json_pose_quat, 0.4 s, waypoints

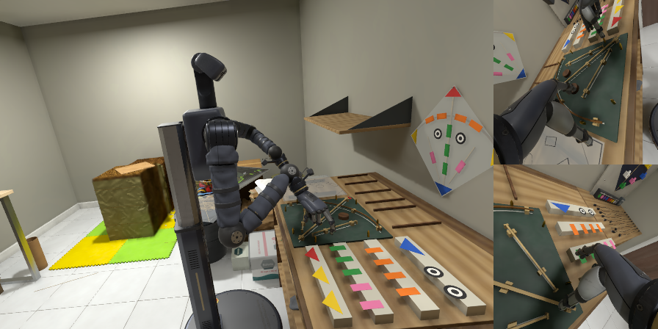R 383 -268 929, 4 2 -100, 49 -87 0, 96, tips 15 -12 123, 23 105 124, 6 106 125, -10 40 66, -21 39 60. L 406 47 939, 4 -7 -100, -49 87 -8, 96, tips 15 12 123, 23 -106 124, 6 -106 125, -10 -40 66, -22 -39 60. Base. Camera 19 -1043 1427, 15 95 -27, 98 -18 -11
{"right": {"position": [0.383, -0.268, 0.929], "rotation": [0.007, -0.968, -0.251, -0.022], "gripper": 0.096, "thumb": [0.015, -0.012, 0.123], "index": [0.023, 0.105, 0.124], "middle": [0.006, 0.106, 0.125], "ring": [-0.010, 0.040, 0.066], "little": [-0.021, 0.039, 0.060]}, "left": {"position": [0.406, 0.047, 0.939], "rotation": [0.010, -0.255, 0.966, -0.040], "gripper": 0.096, "thumb": [0.015, 0.012, 0.123], "index": [0.023, -0.106, 0.124], "middle": [0.006, -0.106, 0.125], "ring": [-0.010, -0.040, 0.066], "little": [-0.022, -0.039, 0.060]}, "base": [0.000, 0.000, 0.000]}

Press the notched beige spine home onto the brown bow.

{"right": {"position": [0.429, -0.222, 0.928], "rotation": [0.003, -0.912, -0.410, -0.022], "gripper": 0.069, "thumb": [0.015, 0.008, 0.124], "index": [0.023, 0.088, 0.125], "middle": [0.006, 0.091, 0.125], "ring": [-0.010, 0.040, 0.065]}, "left": {"position": [0.405, 0.047, 0.936], "gripper": 0.073, "thumb": [0.015, -0.005, 0.125], "index": [0.024, -0.089, 0.126], "middle": [0.006, -0.091, 0.125], "little": [-0.021, -0.039, 0.060]}}
